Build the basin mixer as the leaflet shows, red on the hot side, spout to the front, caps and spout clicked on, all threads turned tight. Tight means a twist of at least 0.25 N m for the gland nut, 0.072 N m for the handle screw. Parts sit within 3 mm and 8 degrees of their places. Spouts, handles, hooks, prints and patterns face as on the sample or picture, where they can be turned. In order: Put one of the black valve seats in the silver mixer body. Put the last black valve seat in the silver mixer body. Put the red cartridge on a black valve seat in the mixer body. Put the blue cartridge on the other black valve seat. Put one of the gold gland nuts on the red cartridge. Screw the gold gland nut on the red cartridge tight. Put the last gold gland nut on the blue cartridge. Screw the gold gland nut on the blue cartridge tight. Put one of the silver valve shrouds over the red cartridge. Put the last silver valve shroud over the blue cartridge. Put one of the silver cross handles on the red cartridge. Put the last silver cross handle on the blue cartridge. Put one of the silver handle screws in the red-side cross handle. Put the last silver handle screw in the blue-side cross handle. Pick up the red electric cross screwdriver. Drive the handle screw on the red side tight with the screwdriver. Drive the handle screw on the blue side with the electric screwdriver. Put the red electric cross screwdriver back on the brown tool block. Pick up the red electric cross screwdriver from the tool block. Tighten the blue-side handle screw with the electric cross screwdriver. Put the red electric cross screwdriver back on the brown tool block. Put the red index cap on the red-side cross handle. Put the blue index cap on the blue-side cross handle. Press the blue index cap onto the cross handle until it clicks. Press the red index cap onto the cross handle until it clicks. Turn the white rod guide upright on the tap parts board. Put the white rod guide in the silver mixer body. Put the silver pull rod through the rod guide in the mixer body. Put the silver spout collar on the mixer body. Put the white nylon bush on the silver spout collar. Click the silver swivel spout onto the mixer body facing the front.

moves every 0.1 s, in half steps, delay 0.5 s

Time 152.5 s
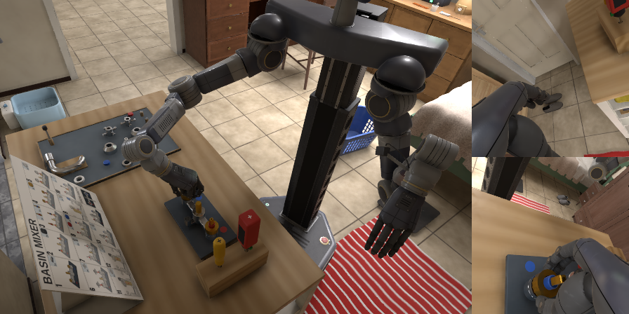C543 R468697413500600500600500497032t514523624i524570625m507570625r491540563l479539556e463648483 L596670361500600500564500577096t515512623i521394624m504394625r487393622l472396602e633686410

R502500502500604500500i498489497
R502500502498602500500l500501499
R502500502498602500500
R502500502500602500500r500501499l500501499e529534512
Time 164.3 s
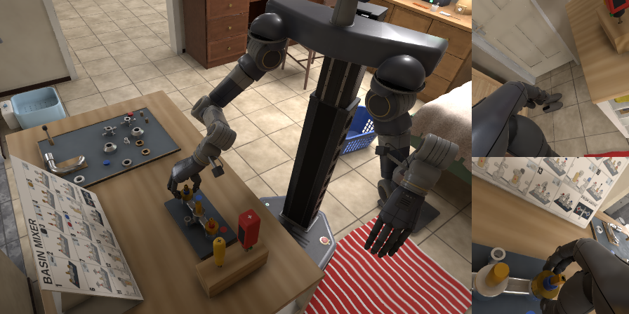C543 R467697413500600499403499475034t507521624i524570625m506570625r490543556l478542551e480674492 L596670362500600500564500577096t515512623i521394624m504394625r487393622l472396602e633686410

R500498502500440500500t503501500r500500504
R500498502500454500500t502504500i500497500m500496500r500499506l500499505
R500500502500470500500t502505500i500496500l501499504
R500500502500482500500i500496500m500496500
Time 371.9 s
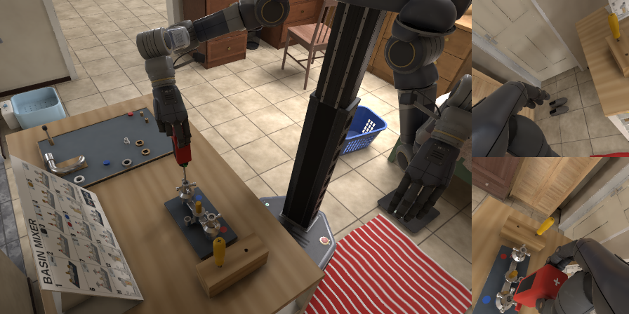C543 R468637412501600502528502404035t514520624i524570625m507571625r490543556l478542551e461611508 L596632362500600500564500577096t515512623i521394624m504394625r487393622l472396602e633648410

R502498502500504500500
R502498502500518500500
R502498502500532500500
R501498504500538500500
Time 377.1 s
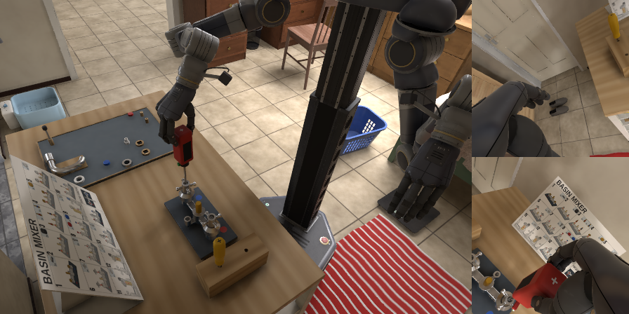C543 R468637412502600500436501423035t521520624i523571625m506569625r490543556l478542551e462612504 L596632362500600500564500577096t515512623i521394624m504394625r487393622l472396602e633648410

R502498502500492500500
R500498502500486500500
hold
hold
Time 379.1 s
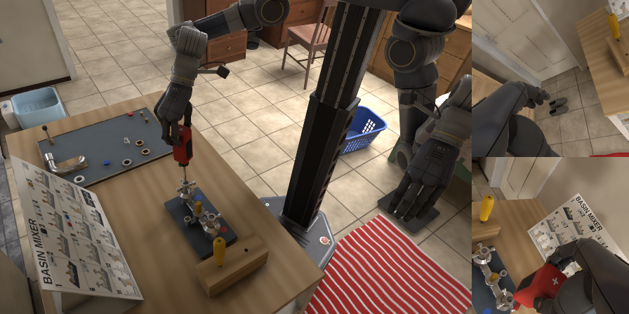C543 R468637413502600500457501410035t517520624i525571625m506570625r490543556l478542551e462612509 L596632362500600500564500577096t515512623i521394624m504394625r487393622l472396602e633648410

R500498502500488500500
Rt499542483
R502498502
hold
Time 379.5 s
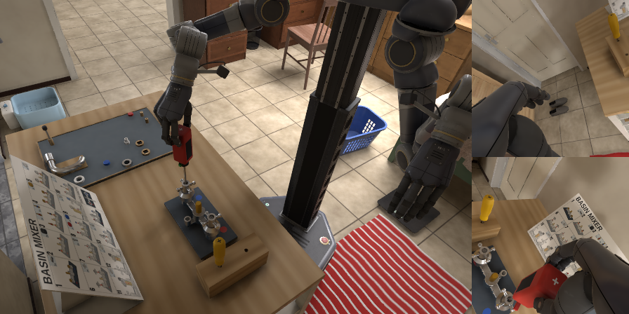C543 R468637413502600500457501410035t517520624i525570625m506570625r490543556l478542551e462612509 L596632362500600500564500577096t515512623i521394624m504394625r487393622l472396602e633648410

R502498502498500500500
R502498502500510500500t497542483
R503498503500518500500
R502498502500514500500
R500498502
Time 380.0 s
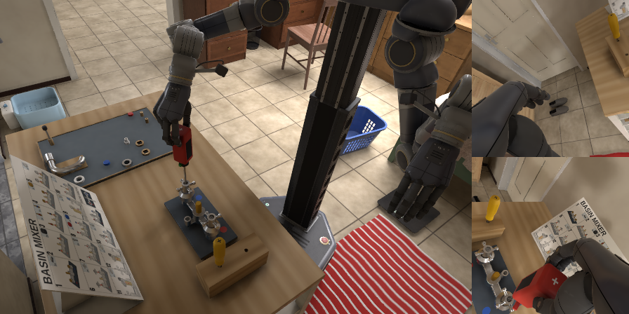C543 R468637412502600501462502407035t518520624i525571625m506569625r490543556l478542551e462611510 L596632362500600500564500577096t515512623i521394624m504394625r487393622l472396602e633648410

hold
Rt503542484i497479494
R500498502500500500500
R502498502500504500500
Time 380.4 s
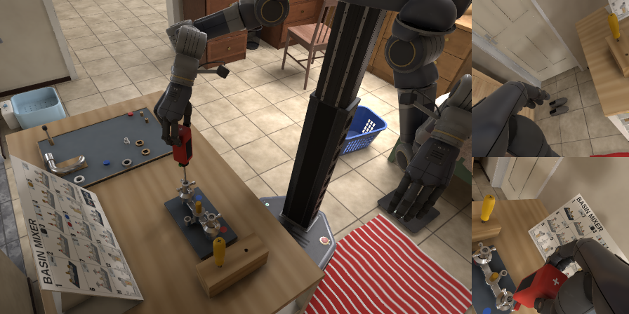C543 R468637413502600500455501410035t515520624i525570625m506570625r490543556l478542551e462612509 L596632362500600500564500577096t515512623i521394624m504394625r487393622l472396602e633648410

R502498502500510500500
hold
hold
hold
R501498504500506500500t506542484
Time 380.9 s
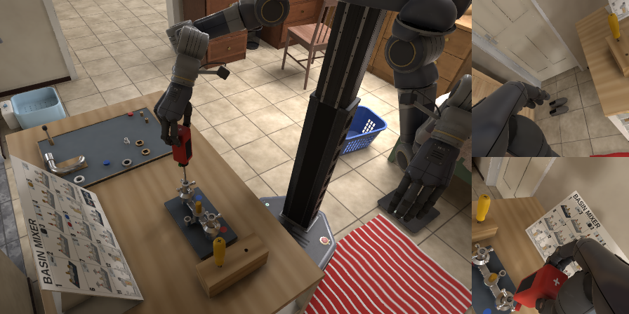C543 R468637412502600500452501412035t514520624i525570625m506571625r490543556l478542551e462612508 L596632362500600500564500577096t515512623i521394624m504394625r487393622l472396602e633648410

R501498504500510500500
R502498502500508500500
hold
hold
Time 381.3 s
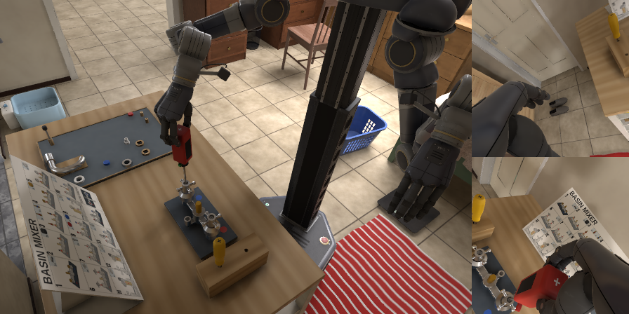C543 R468637412502600500449501414035t512520624i525570625m507571625r490543556l478542551e462612507 L596632362500600500564500577096t515512623i521394624m504394625r487393622l472396602e633648410

hold
R501498504500506500500
R501498504500510500500t507542483i497479493
R502498502500508500500
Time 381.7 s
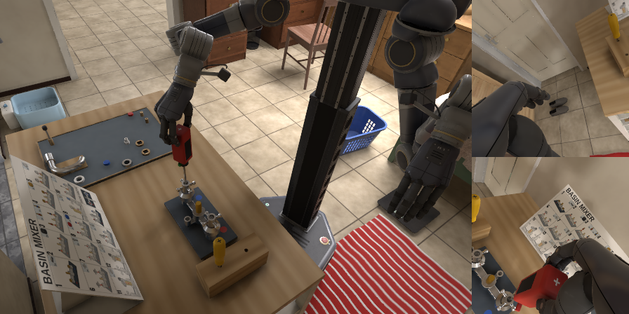C543 R468637412502600500445501417035t513520624i525570625m507571625r490543556l478542551e462612507 L596632362500600500564500577096t515512623i521394624m504394625r487393622l472396602e633648410

hold
hold
hold
R501498504500506500500
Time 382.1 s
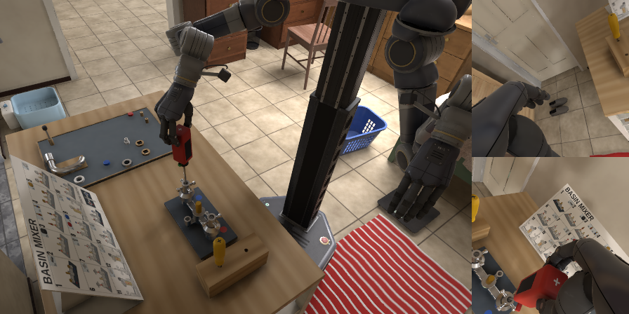C543 R468637413503600500442501419035t513520624i525570625m507571625r490543556l478542551e462612506 L596632362500600500564500577096t515512623i521394624m504394625r487393622l472396602e633648410

R501498504500510500500e496494493
R502498502t507542484e496494493
R502498502500502502500e499496494
Re499498496
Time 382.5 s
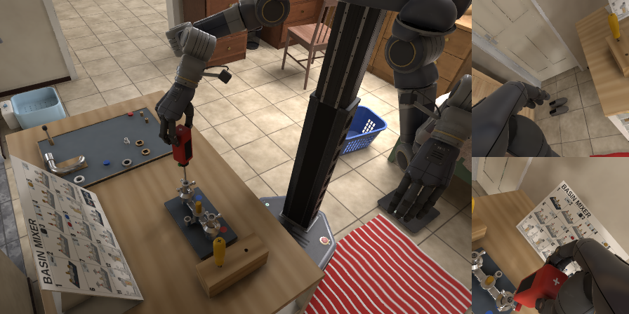C543 R468637412502600500440501420035t514520624i525570625m507571625r490543556l478542551e462612506 L596632362500600500564500577096t515512623i521394624m504394625r487393622l472396602e633648410

hold
R502498502500502498500
R500500502500506498500
R500500502500510500500
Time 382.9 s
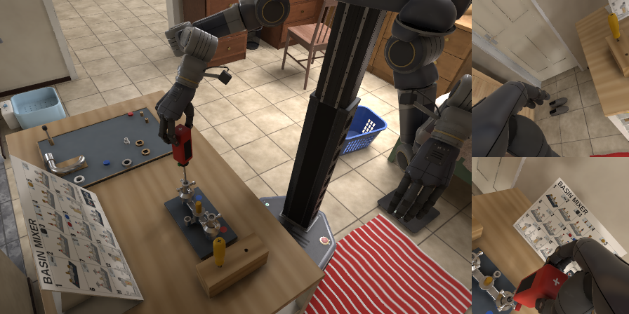C543 R468637413502600500437501423035t514520624i525570625m507571625r490543556l478542551e461612505 L596632362500600500564500577096t515512623i521394624m504394625r487393622l472396602e633649410

hold
R502498502500504500500
hold
hold
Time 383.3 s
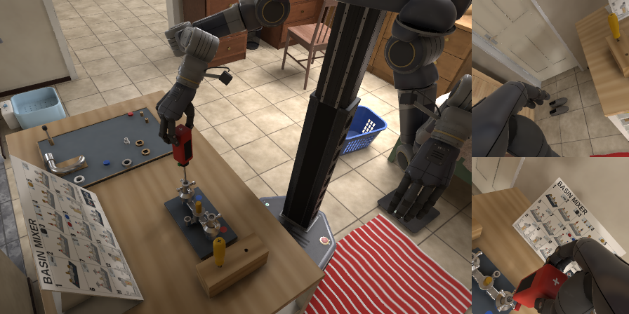C543 R468637413502600500436501424035t515520624i525570625m507571625r490543556l478542551e461612504 L596632362500600500564500577096t515512623i521394624m504394625r487393622l472396602e633648409

R500498502500506500500t508543484
R500498502500510500500
R500498502500508500500
hold
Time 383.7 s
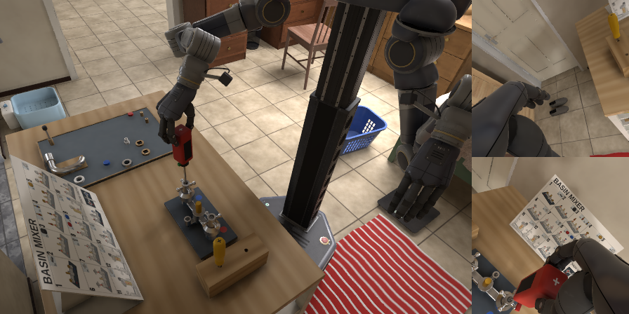C543 R468637413502600500432501426035t514520624i525570625m507571625r490543556l478542551e461612504 L596632362500600500564500577096t515512623i521394624m504394625r487393622l472396602e633648409

hold
hold
Li499500500m500510500r500504501
Li497500500m500534493r500524499l501512505
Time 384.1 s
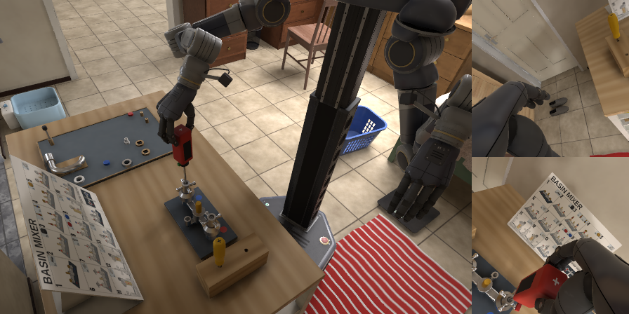C543 R468637412502600500429501429035t515520624i525570625m507571625r490543556l478542551e461612502 L596632362500600500564500577096t515512623i521394624m504394625r487393622l472396602e633648409

Li495500500m501555471r501558481l505543504
Li495500500m502549457r502559455l507563480
Lm502526462r502538451l505550456
Lr501511468l503522458
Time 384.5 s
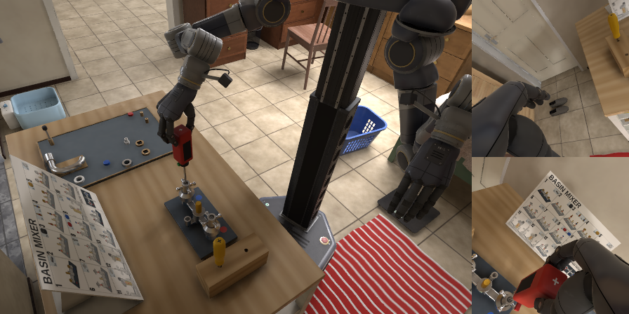C543 R468637412502600500429501430035t516520625i525570625m507570625r490543556l478542551e461612502 L596632362500600500564500577096t515512623i521394624m504394625r487393622l472396602e633648409

Lm500502493r501501489
Lm500501494l500498493
Lt500499500i500504501m500500496r500499495l500499496
L488502511498504500500t500490502i500516502l500499497
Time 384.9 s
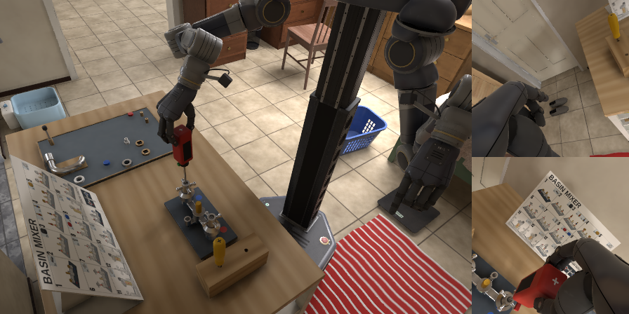C543 R468637412502600500429501430035t517520625i525570625m507570625r490543556l478542551e461612502 L596632362500600500564500577073t515512623i516395624m505453590r489457591l478452596e633648409

L470506523496510501500t500487501i500517501e493506516
L453512535492516500500t500485501i500513501r500500499
L439516547489520498500t500489500i500511500
L424518556487526499500t500489500i500512500
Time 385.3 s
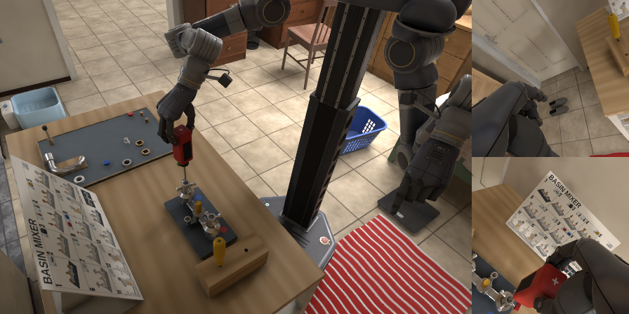C543 R468637412502600500429501430035t517520625i525570625m507570625r490543556l478542551e461612502 L596632362500600500564500577072t515512623i515395624m506457576r490460570l479461562e633648409

L415518560486530501500t500488500i500510500
L414520562486534501500t500489500i500512500
L416522562485534499500t500490500i500505500
L418520562484534500500t500491500i500506500
